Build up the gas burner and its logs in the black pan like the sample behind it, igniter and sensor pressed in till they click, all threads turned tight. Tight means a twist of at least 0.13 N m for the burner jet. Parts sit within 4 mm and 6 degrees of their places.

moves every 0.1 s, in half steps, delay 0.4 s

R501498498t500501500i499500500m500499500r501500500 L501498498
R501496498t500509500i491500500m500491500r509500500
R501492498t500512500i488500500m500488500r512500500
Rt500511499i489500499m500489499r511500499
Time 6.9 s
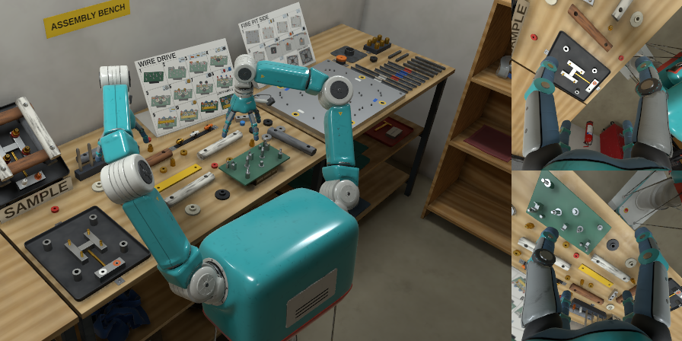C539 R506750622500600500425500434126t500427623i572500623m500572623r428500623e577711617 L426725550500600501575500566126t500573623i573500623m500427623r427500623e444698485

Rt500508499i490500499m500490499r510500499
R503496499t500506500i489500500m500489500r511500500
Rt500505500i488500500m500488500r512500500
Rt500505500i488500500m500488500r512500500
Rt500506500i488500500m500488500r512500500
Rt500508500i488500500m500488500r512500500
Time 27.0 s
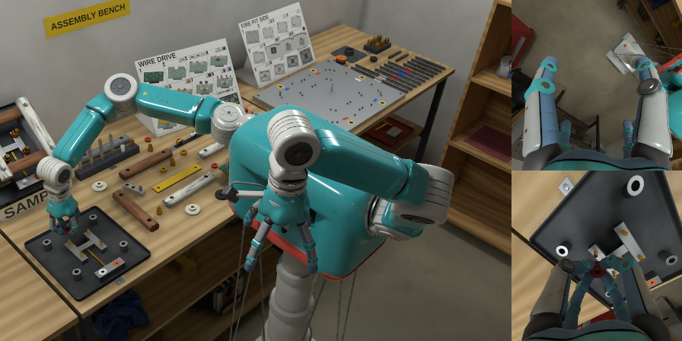C539 R382789534500600500580500439018t500486623i515500623m500517623r484500623e420705587 L523668411499600500427499568126t500573623i573500623m500427623r427500623e585650428

hold
hold
R502514501m499475485r525500483
R502532501
R499538502
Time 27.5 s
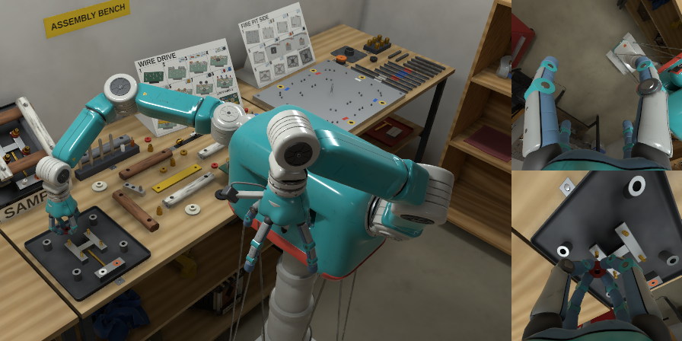C539 R382789534500600500580500439018t500486623i515500623m500517623r484500623e420705587 L523668411499600500427499568126t500573623i573500623m500427623r427500623e585650428

R499532502
R502522501497500501500
R502514501
R501508503
hold
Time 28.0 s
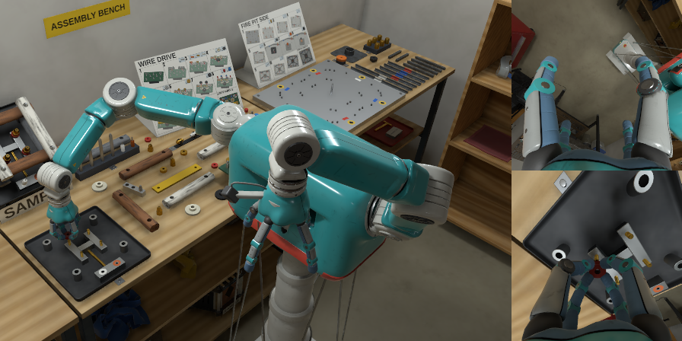C539 R382795533500600500580500439018t500486623i516500623m500517623r485500622e419708586 L523668411499600500427499568126t500573623i573500623m500427623r427500623e585650428

hold
R502496501
R502480501
R502474501500500500500
R502478501
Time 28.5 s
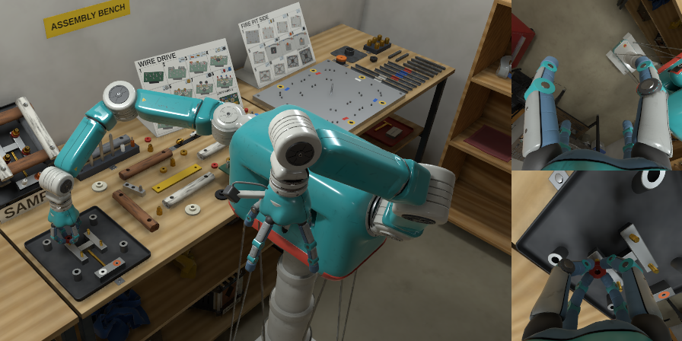C539 R382798534500600499579500439017t500486623i515500623m500517623r485500622e419710585 L523668411499600500427499568126t500573623i573500623m500427623r427500623e585650428

R500488500
hold
R502496501
hold
R502498501
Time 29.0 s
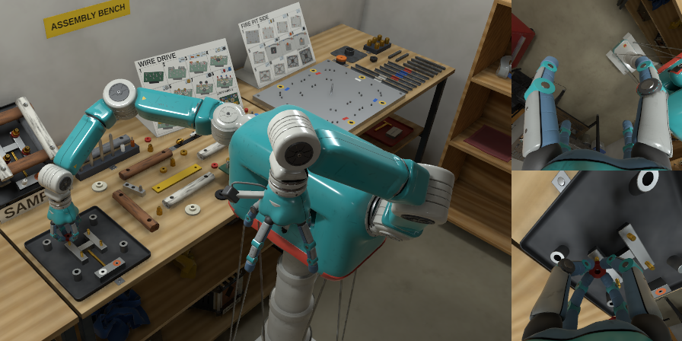C539 R382795534500600499580500439017t500486623i515500623m500517623r485500622e420708586 L523668411499600500427499568126t500573623i573500623m500427623r427500623e585650428

R500506500
R500516500
R502518501
R501514503
hold
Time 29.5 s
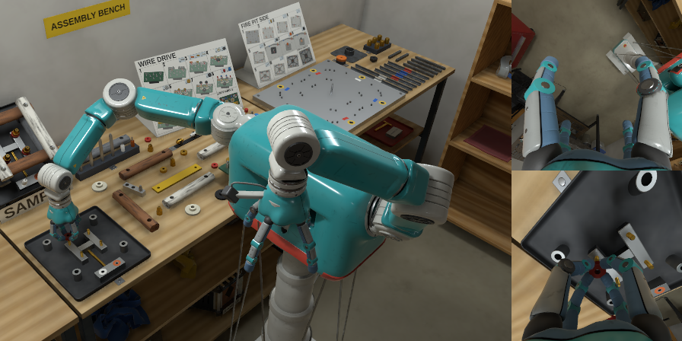C539 R382795533500600499580500439017t500486623i515500623m500517623r485500622e420708586 L523668411499600500427499568126t500573623i573500623m500427623r427500623e585650428

hold
hold
R501498503
R501490503
R499484502
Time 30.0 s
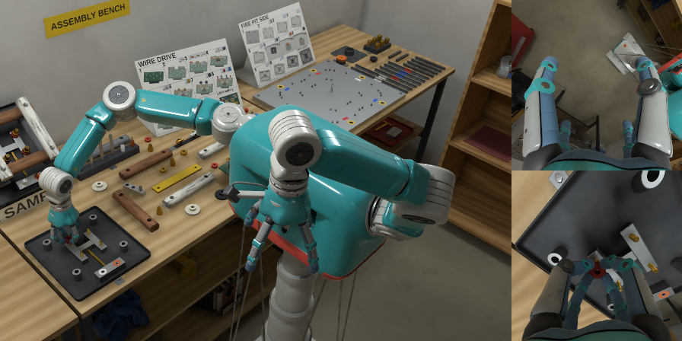C539 R382798533500600499580500439017t500486623i515500622m500517623r485500622e419710585 L523668411499600500427499568126t500573623i573500623m500427623r427500623e585650428

R500480500
R502484501
hold
hold
hold
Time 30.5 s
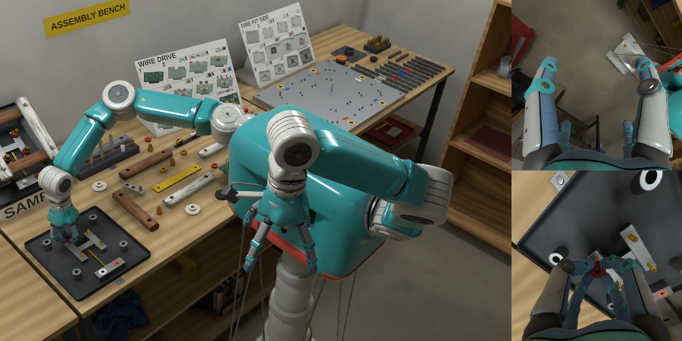C539 R381796533500600500580500439017t500486623i515500622m500517623r485500622e419709586 L523668411499600500427500568126t500573623i573500623m500427623r427500623e585650428

R503480499
R500464496
R489466475
R483482455
R480498445r524500485
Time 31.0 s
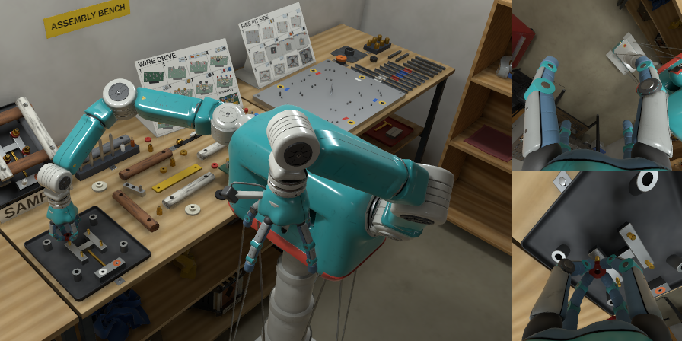C539 R382795533500600500580500439017t500486623i515500622m500517623r485500622e420708586 L523668411499600500427499568126t500573623i573500623m500427623r427500623e585650428

R479508447502500501500
R487528464
R495548482
R499552497
R499546502
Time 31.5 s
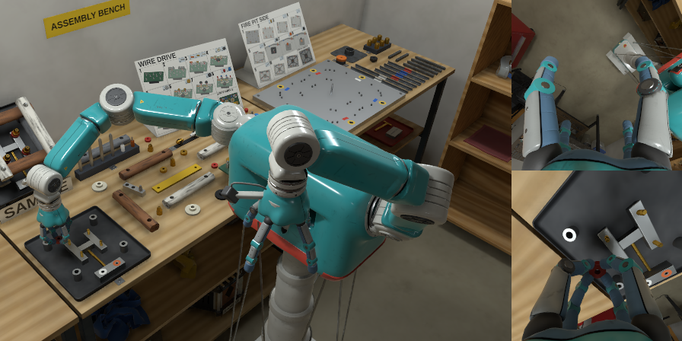C539 R378790523500600500580500439017t500486623i515500622m500517623r485500622e418708579 L523668411499600500427499568126t500573623i573500623m500427623r427500623e585650428

R501532503
R502518501
R501512503
R502512501
R502506501
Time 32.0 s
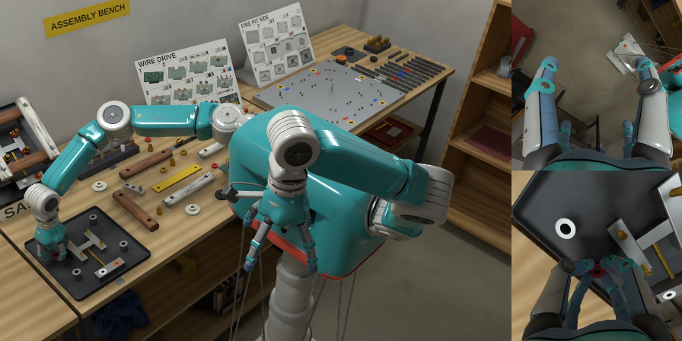C539 R376803520500600500580500439017t500486623i515500622m500517623r485500622e418717570 L523668411499600500427499568126t500573623i573500623m500427623r427500623e585650428

R502500501
hold
hold
Rt500509496i487500494m500486494r513500494
Rt500501500i499500500m500499500r501500500
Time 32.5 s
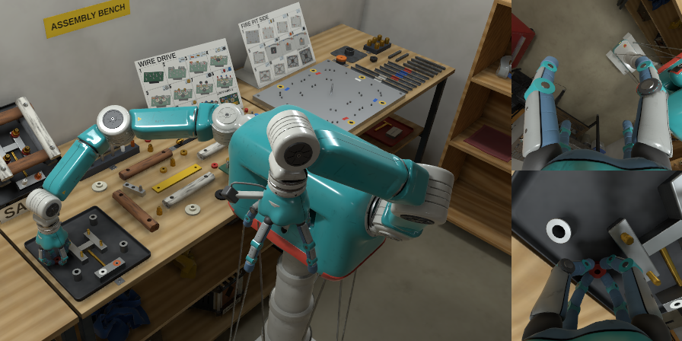C539 R376806520500600500580500439017t500486623i515500622m500517623r485500622e418720569 L523668411499600500427499568126t500573623i573500623m500427623r427500623e585650428

Rt500499500i501500500m500501500r499500500
Rt500498499i502500499m500502499r498500499
Rt500497499i503500499m500503499r497500499
Rt500491500i508500500m500508500r492500500
Rt500490500i508500500m500508500r491500500
Rm500505500r494500500
Ri503500500r497500500
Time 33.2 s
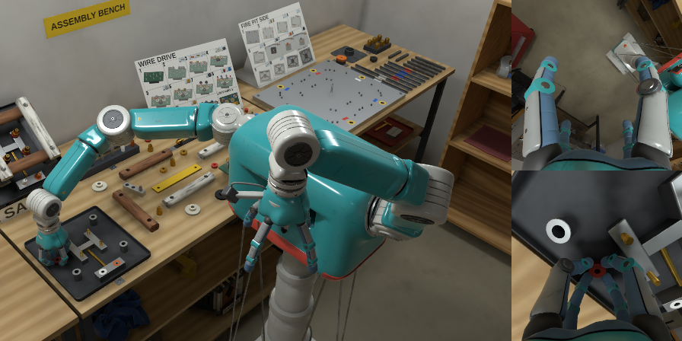C539 R376806520500600500580500439022t500484623i518500623m500520623r482500623e418720569 L523668411499600500427499568126t500573623i573500623m500427623r427500623e585650428

hold
hold
hold
R502502501
R502508501
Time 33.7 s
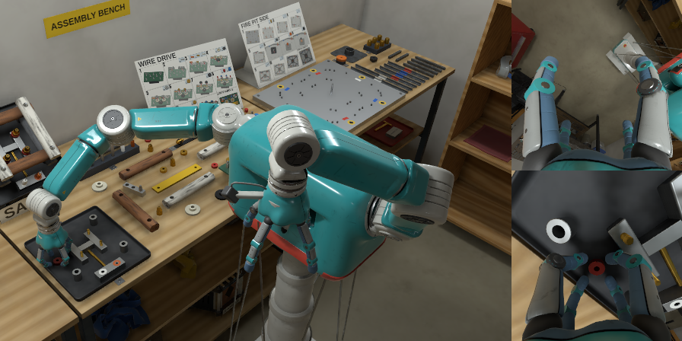C539 R376806520500600500580500439040t500474623i526500623m500527623r474500623e418720569 L523668411499600500427499568126t500573623i573500623m500427623r427500623e585650428

hold
R502504501r498500501
Ri502500501
Rr496500502
Rt500503501i498500501m500496501r500500502
Rt500504500i496500500m500496500r502500501
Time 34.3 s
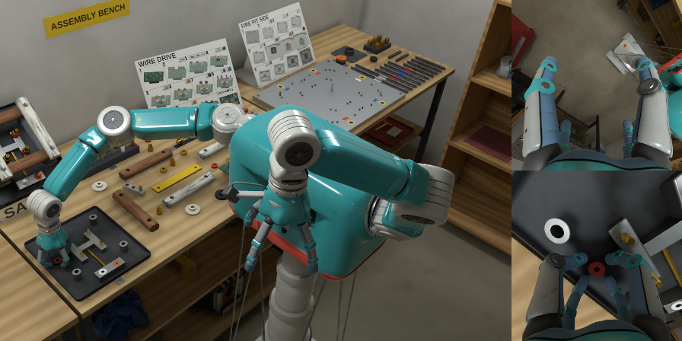C539 R376807519500600500580500439040t500473623i525500623m500527623r476500622e418720569 L523668411499600500427499568126t500573623i573500623m500427623r427500623e585650428

Rt500505500i495500500m500495500r503500501
Rt500506500i494500500m500494500r504500501
Rt500505500i495500500m500495500r504500500
Rt500505500i495500500m500495500r505500500
Rt500505500i494500500m500494500r506500500
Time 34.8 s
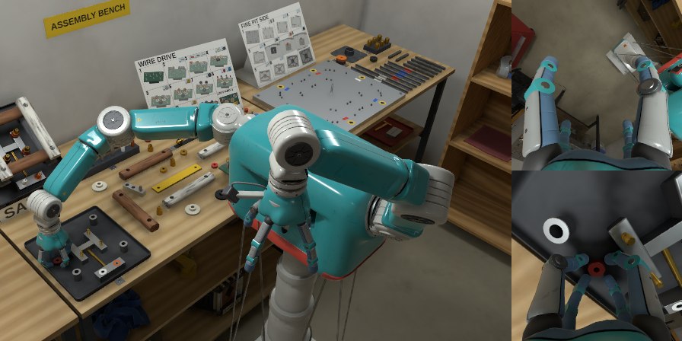C539 R376807519500600500580500439034t500476623i523500623m500524623r479500623e418720569 L523668411499600500427499568126t500573623i573500623m500427623r427500623e585650428

Rt500505500i494500500m500495500r505500500
Rt500500499i499500500r500500499
Rt500507496i489500494m500490494r511500494
Rt500514492i480500488m500480488r521500488
Rt500519489i473500482m500475483r527500483
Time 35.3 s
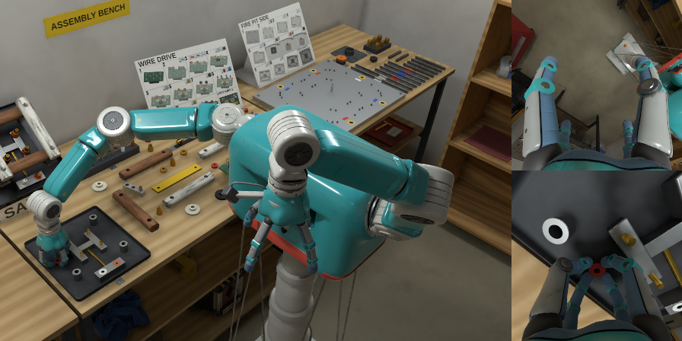C539 R376807519500600500580500439021t500483624i517500624m500517624r483500624e418720569 L523668411499600500427499568126t500573623i573500623m500427623r427500623e585650428

R502492501t500518490i475500484m500476485r526500484
R502474501
R499454502
R500432500e498456514
R504418506
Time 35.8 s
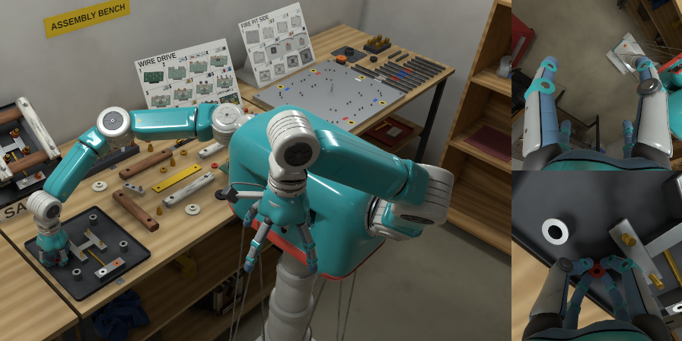C539 R376808520500600500580500439017t500485623i515500623m500515622r485500623e418721569 L523668411499600500427499568126t500573623i573500623m500427623r427500623e585650428

R517440536
R528472567
R526496566498500499500
R518506547
R510506522
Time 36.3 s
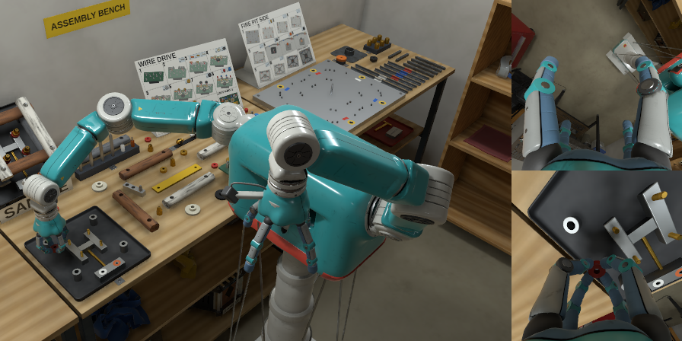C539 R377792521500600500580500439017t500485623i515500623m500515622r485500623e418712573 L523668411499600500427499568126t500573623i573500623m500427623r427500623e585650428

R506502507
R501498503
hold
R502498501
R500508500
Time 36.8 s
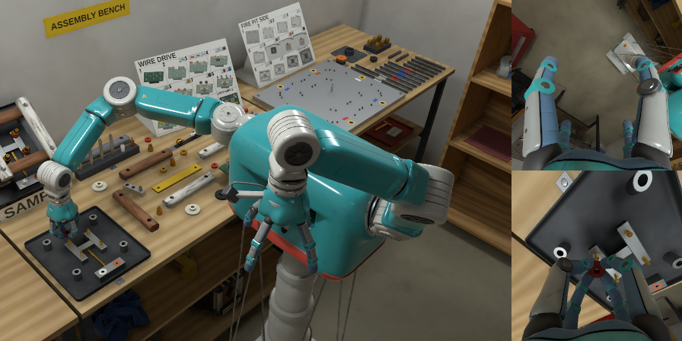C539 R382792533500600499580500440017t500485623i515500623m500515622r485500623e420707586 L523668411499600500427499568126t500573623i573500623m500427623r427500623e585650428

R499520502
R499522502
R502518501
R502514501
R499510502
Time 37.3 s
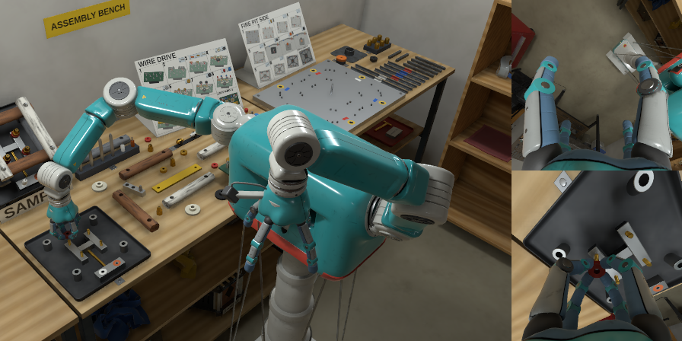C539 R382794533500600500580500439017t500485623i515500623m500515622r485500623e420707586 L523668411499600500427499568126t500573623i573500623m500427623r427500623e585650428

R499504502
hold
R502498501
hold
hold
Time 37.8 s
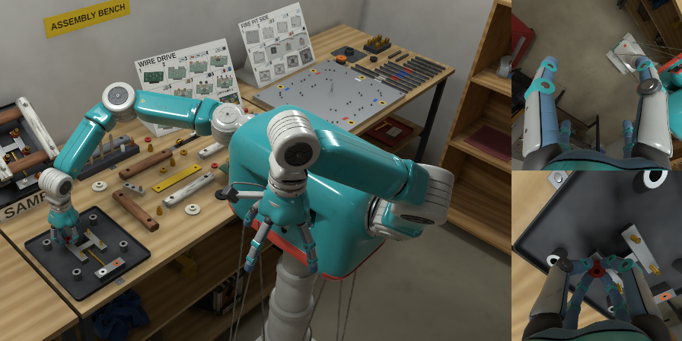C539 R382799533500600500580500439017t500485623i516500623m500515622r485500623e419710585 L523668411499600500427499568126t500573623i573500623m500427623r427500623e585650428

R502508501
R502516501
R502516501
R500510500
Ri475499484r525499484
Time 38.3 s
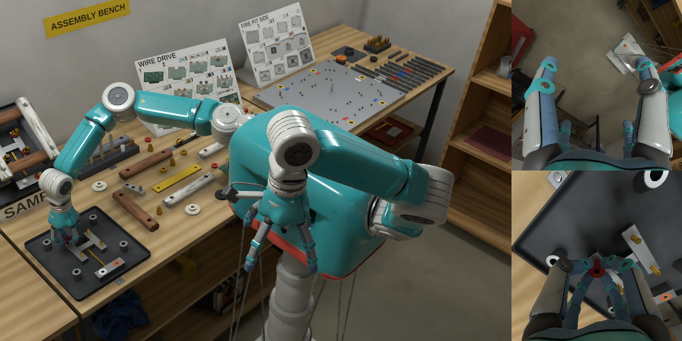C539 R382799533500600499580500439017t500485623i515500623m500515622r485500623e419710585 L523668411499600500427499568126t500573623i573500623m500427623r427500623e585650428

R501498503i475499484r525499484
Ri475499484r525499484
Ri475499484r525499484
Rt500513493i480499489m500482490r519499489
Rt500505498i493500497m500493497r507500497
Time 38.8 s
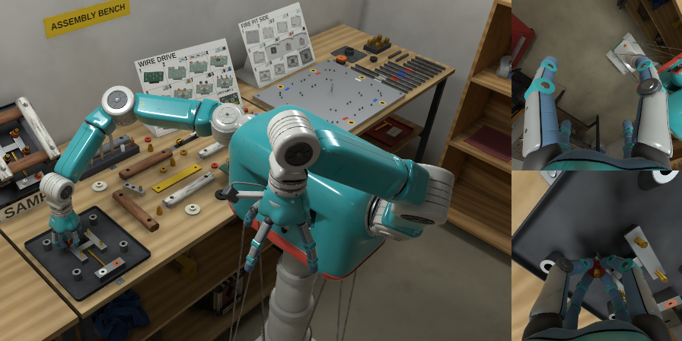C539 R382803533500600500580500439017t500485623i515500623m500515622r485500623e419712584 L523668411499600500427499568126t500573623i573500623m500427623r427500623e585650428

Rt500499500i501500500m500501500r499500500
Rt500498500i502500500m500502500r498500500
Rt500497500i503500500m500503500r497500500
Rt500496500i504500500m500504500r496500500
Rt500491500i509500500m500510500r491500500
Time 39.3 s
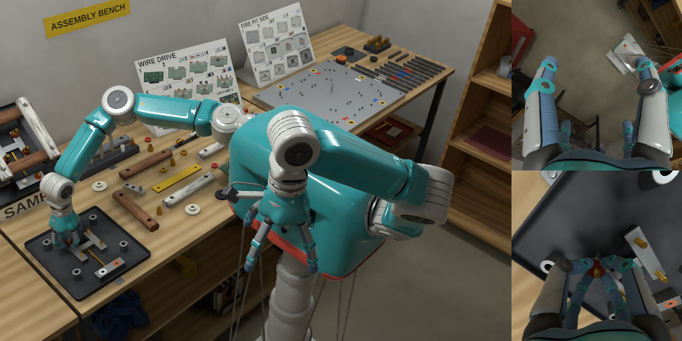C539 R382803533500600500580500439019t500484623i516500623m500516623r484500623e419712584 L523668411499600500427499568126t500573623i573500623m500427623r427500623e585650428

Rt500493500i507500500m500511501
Ri505500500m500511501
Rm500508501
R500496500m500507501r499500500
R500478500
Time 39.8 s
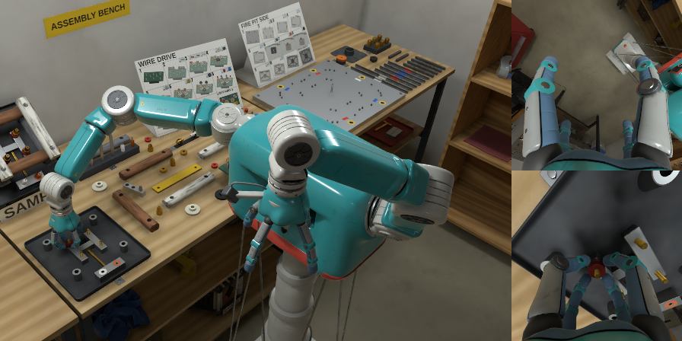C539 R382803533500600500580500439032t500476623i523500623m500522622r477500623e419712584 L523668411499600500427499568126t500573623i573500623m500427623r427500623e585650428

R504458502500498500500m500503501
R519442513500486500500m500497500
R537436525500468500500m500495500
R562448543500444500500
R581468555500428500500
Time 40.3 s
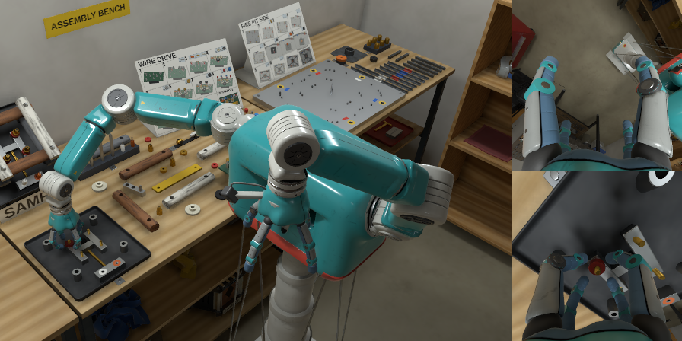C539 R381800533500600500580500440044t500474623i526500623m500532623r473500623e419711584 L523668411499600500427499568126t500573623i573500623m500427623r427500623e585650428

R581480555500428500500
R571486547501436498500m500499500
R555492535501454498500
R535496524501470498500
R517498512
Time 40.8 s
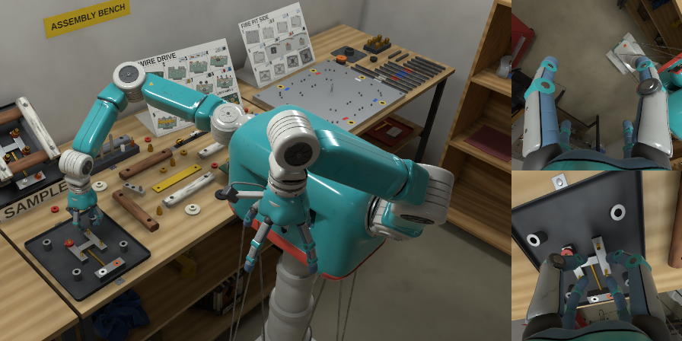C539 R396788544499600500598500482040t500474623i526500623m500527623r473500623e424701599 L523668411499600500427500568126t500573623i573500623m500427623r427500623e585650428

R505498504500496500500
hold
hold
hold
B493500502
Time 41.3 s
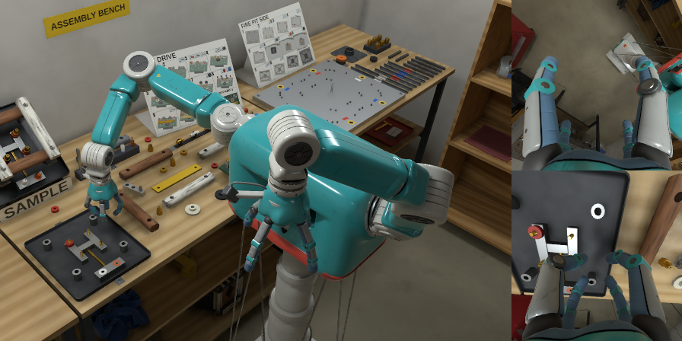C539 R407787550500600500599500514039t500474623i526500623m500527623r473500623e430698609 L523668411499600500427499568126t500573623i573500623m500427623r427500623e585650428

B481500507
B469500512
B459500516
B449500520
R501498498 B442500524
B440500526
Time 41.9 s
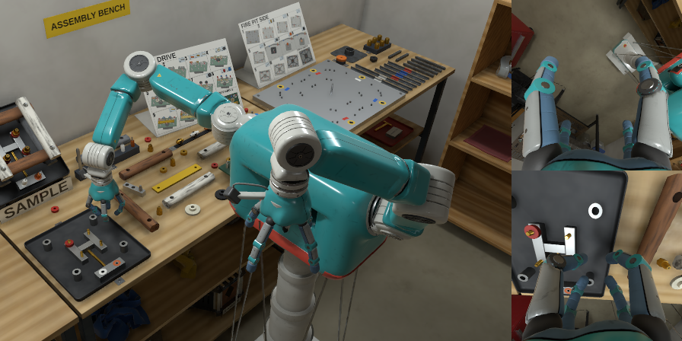C539 R409787552500600501599500515039t500474623i526500623m500527623r473500623e432698612 L525669413500600500426500567126t500573623i573500623m500427623r427500623e588650431

B439500528
L504498502 B441501528
L502498501 B447501528
B455501529
B465501526
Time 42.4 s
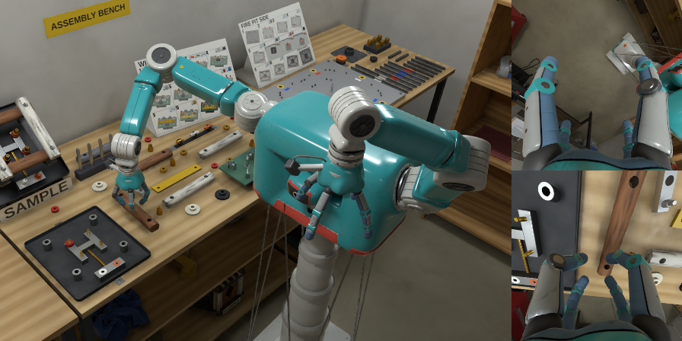C539 R426787565500600500598500520039t500474623i526500623m500527623r473500623e446698626 L551668434499600500422499563126t500573623i573500623m500427623r427500623e612650455

B478501522
B490501518
R497500497 B491501509
L495500496 B482501499
B470501493
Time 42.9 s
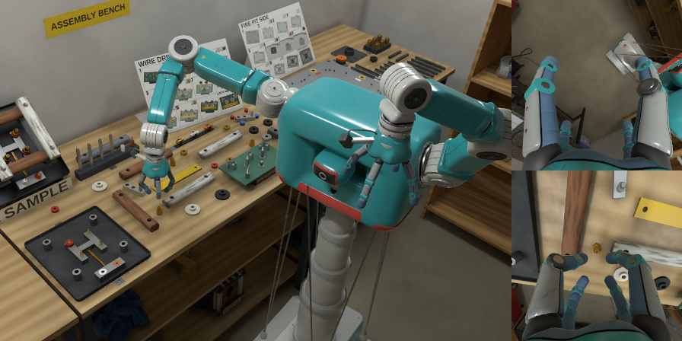C539 R443786580500600500597500525039t500474623i526500623m500527623r473500623e458698640 L575668456499600499419499559126t500573623i573500623m500427623r427500623e634650478

B459500494
B450499491
B443499485
B441499481
B439499478
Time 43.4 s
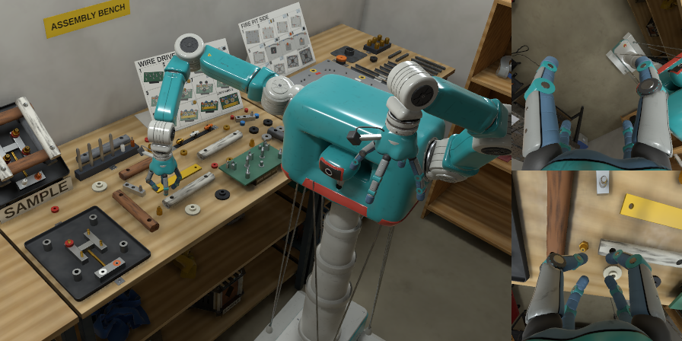C539 R448787587500600501597500525039t500474623i526500623m500527623r473500623e465698649 L579669462500600500419500559126t500573623i573500623m500427623r427500623e640650486

R503496503 B442498477
L500498500 B447498477
B456498477
B467497480
L498500495 B478498485
